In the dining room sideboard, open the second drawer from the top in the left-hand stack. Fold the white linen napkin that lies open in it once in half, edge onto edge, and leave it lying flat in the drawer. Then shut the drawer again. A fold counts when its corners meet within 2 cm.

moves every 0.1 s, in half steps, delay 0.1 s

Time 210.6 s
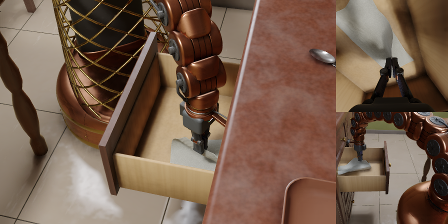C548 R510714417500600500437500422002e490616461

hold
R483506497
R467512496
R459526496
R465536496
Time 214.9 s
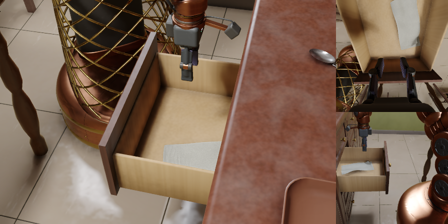C548 R505677443500600500474500404042e489574485

R495572456487518507462
R494586446483522509500
R492594442483524509500
R492596439483524509500
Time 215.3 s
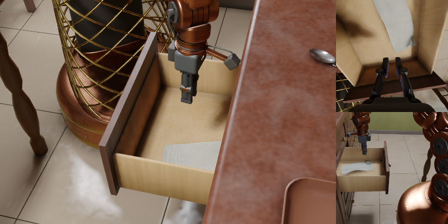C548 R504691434494600493462491408013e493587479

R489594439483522509500
R484588442486518506500
R478580445489512503500
R476564456
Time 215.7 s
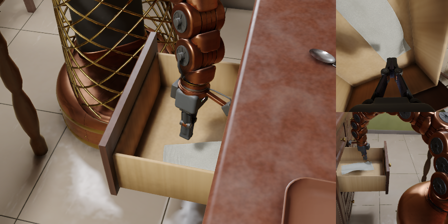C548 R501711422485598485449480417000e494607471

R478544465
R479532473
R480524475
R483520478
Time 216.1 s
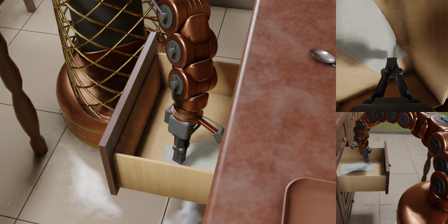C548 R497722414484597484447478418000e489619464

R483520480
R484522482
R486520483
R493512490
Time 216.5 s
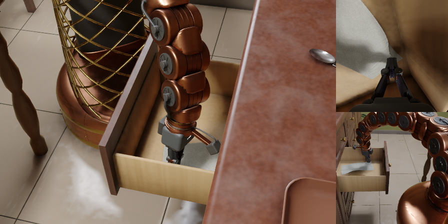C548 R493726410485597483447477418000e486624461

hold
hold
hold
R500500500
R500504500
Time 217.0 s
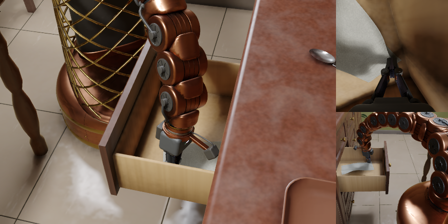C548 R492728408485597483447477418000e485626461

R500506500
R500508500
R500506500
R500508500
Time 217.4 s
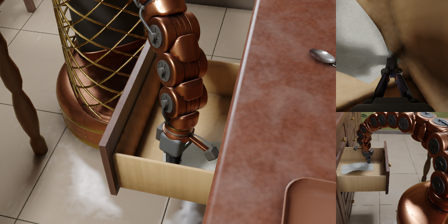C548 R492729408485597483447477418000e485627460

R500508500
R500500500
hold
hold
hold
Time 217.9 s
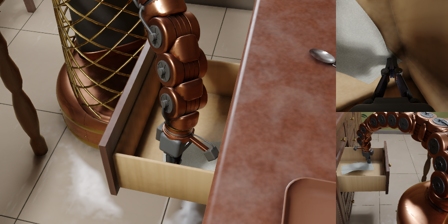C548 R492729408485597483447477418000e485627460

hold
hold
R503486503
R506472508
R513456518504494496500
